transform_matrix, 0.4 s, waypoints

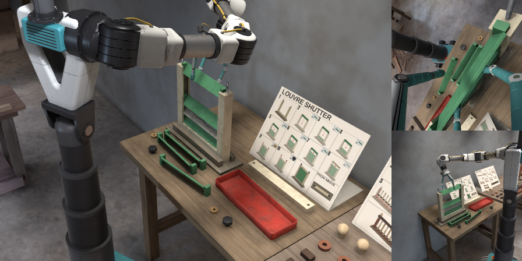R 551 -133 320, -46 20 -87, 79 -35 -50, 81, tips 0 -35 199, 46 28 199, -45 27 199. Base. Camera -870 -965 1206, 71 42 -56, 52 -86 0
matrix: 0.405 0.793 -0.455 0.551 0.914 -0.352 0.201 -0.133 -0.001 -0.498 -0.867 0.320; gripper: 0.081; thumb: 0.000 -0.035 0.199; index: 0.046 0.028 0.199; middle: -0.045 0.027 0.199
base: 0.000 0.000 0.000

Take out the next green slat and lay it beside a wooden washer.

matrix: 0.406 0.793 -0.455 0.552 0.914 -0.352 0.201 -0.133 -0.001 -0.498 -0.867 0.323; gripper: 0.077; thumb: 0.000 -0.029 0.199; index: 0.045 0.026 0.199; middle: -0.045 0.026 0.199
